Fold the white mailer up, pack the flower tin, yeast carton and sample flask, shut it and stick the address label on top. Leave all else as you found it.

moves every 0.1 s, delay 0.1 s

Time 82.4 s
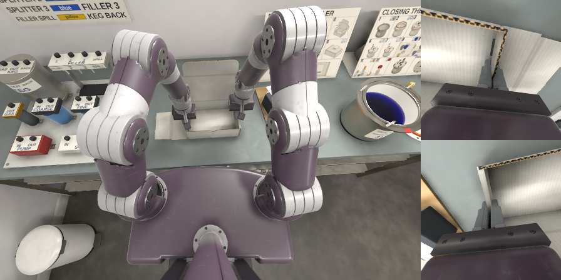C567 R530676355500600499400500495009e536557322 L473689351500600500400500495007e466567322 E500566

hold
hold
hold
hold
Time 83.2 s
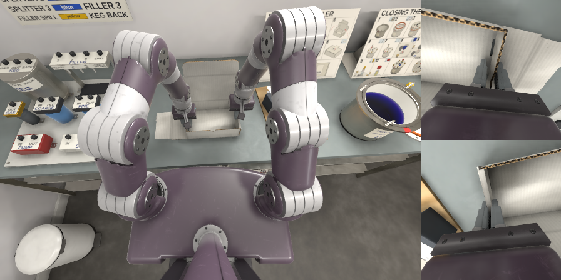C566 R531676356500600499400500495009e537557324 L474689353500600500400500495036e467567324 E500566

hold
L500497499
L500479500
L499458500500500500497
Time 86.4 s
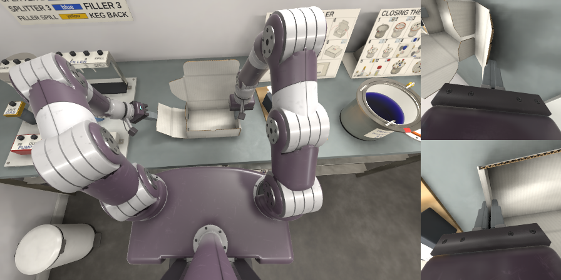C566 R531676356499600499400499495009e538558324 L445672353560576527422563495000e427568308 E500566

L525477500501500499510
L527484500501500499509
L528492500500500499518
R500499499500500500500 L528499501
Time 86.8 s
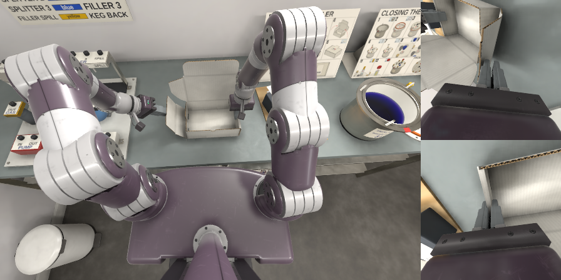C566 R531676356499600499400499495009e537557325 L456663354560575528423564496011e434561305 E500566

L527504502500501499517
L527508503
L526510503
L522512501499501500500
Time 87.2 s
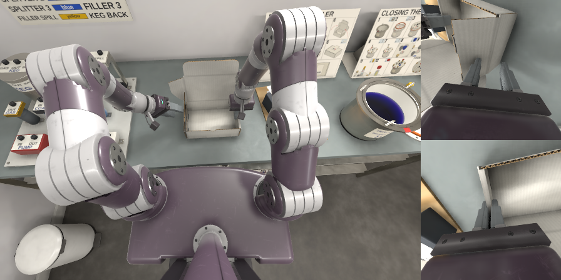C566 R531676356500600499400499495009e537557324 L468666355561574527424564496043e440561306 E500566

L518512500498501504500
L515513500497502512500
L512513499494503520503
L510513498492503527500
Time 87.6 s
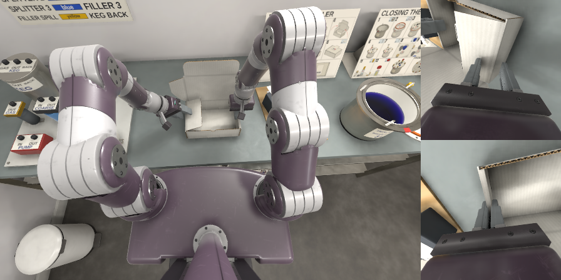C566 R531676356500600499400500495009e537558325 L475672355552582522416554495043e447563309 E500566

L507512498492502528504
L503509500494501523500
L500509500495501519500
L500510499495501517500
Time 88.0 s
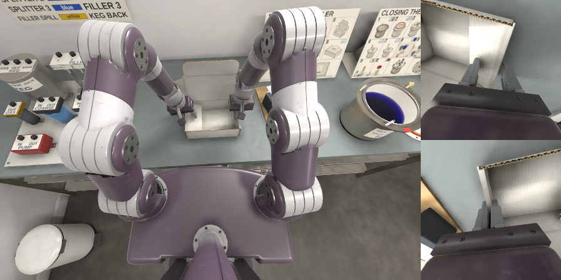C566 R531676356499600499400499495009e537557324 L477676355519598511402520494048e460557316 E500566

L500514498493501518500
L497518498492500519500
L494518499494499517503
L494513499497500513485
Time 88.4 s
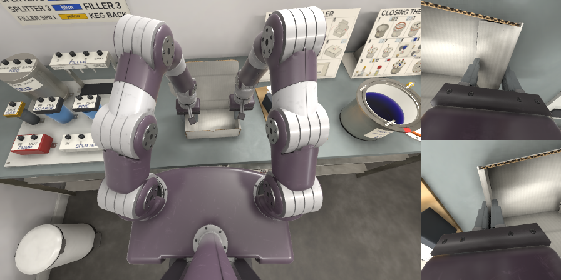C566 R530676356499600499400499495009e537557324 L477682355493600500400493495049e470561324 E500566

L494507499499500507500
L493502499501500503470
L492501499
L490501499
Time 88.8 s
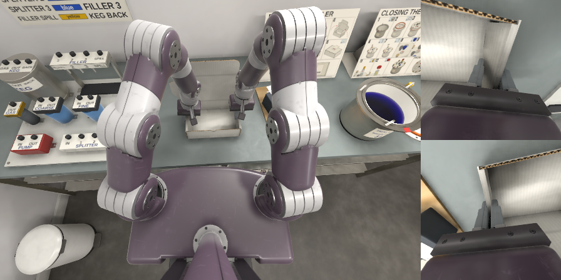C566 R531676356500600499400500495009e537558325 L475684355488599499401488495028e473564326 E500566

L493500499
L497498499500500503491
L499496499
L498496499
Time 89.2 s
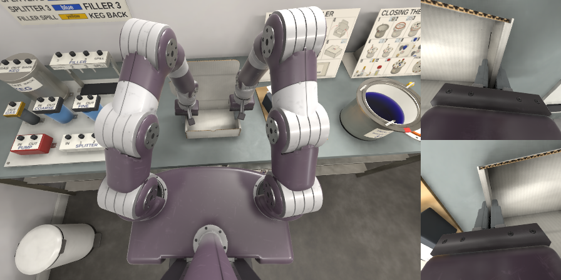C566 R531676356499600499400499495009e537557324 L473684354487599499401487495016e472563326 E500566

hold
hold
hold
L499499499500500503515
hold
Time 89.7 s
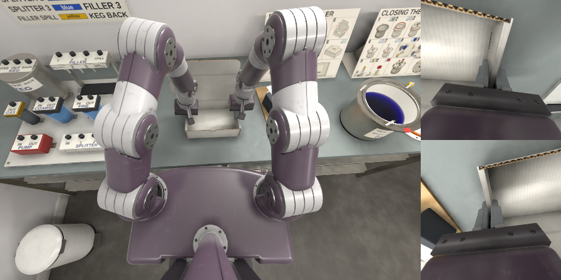C566 R531676356499600499400499495009e537557324 L473683354487599499401487495016e471562325 E500566

hold
hold
hold
L499499499500500501500
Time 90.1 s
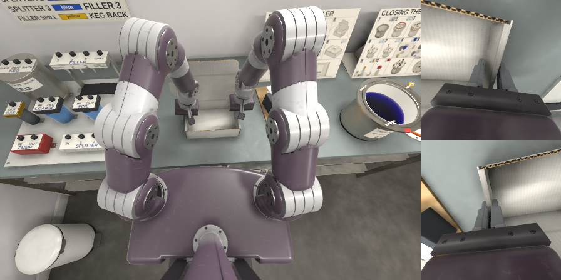C566 R531676356500600499400500495009e537557324 L473683354485599499401485495031e472563325 E500566

hold
hold
hold
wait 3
L500499498
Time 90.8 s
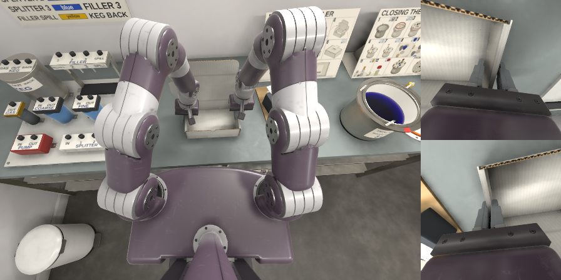C566 R531676356500600499400499495009e537557324 L472683354484599499401484495031e472563325 E500566

hold
hold
R500499499500500500521 L500496499500500499500
L502477499500500493500
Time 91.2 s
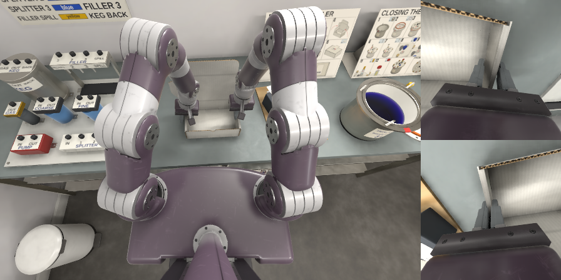C566 R531676356500600499400499495009e537557324 L472683354485599499401485495031e472563325 E500566

R500496500500500500518 L503460499501500487500
R500482502 L495468498501500489500
R502471504 L487486499500500494500
R508481504 L489503499
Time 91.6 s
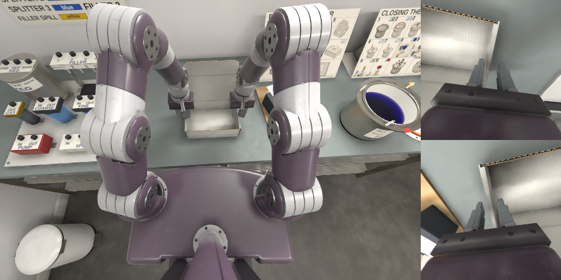C566 R531671357499600499400499495032e538555323 L471671354499600500400499495031e466553319 E500566

R513498502 L496512499
R510510501 L500511499
R503514500500500499497 L499511499
R500510500
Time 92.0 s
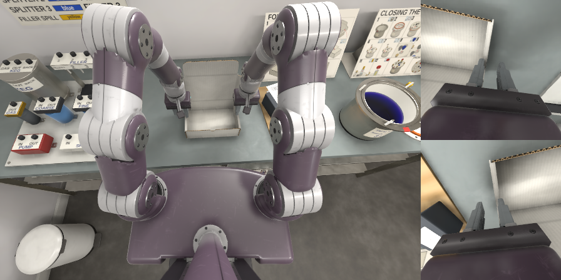C566 R534670359499600499400499495032e540554323 L470671355501600500400501495031e463554321 E500566

hold
R501510500499500499500
hold
hold
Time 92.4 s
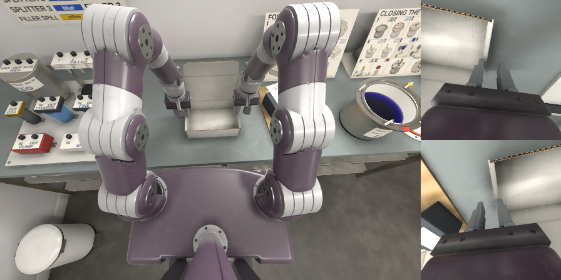C566 R534670359498600500400498495029e540554324 L470671356501600501400501495031e463554321 E500566

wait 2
R501502500 L498503499
R501496500 L498497499
R501495500 L499496499
hold
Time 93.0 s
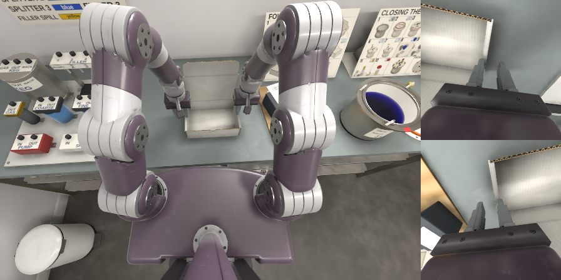C566 R535669358499600499400499495029e540553321 L470671354501600499400501495031e463553319 E500566

hold
hold
L500499499
R500496500e500496501 L500496499e500495502
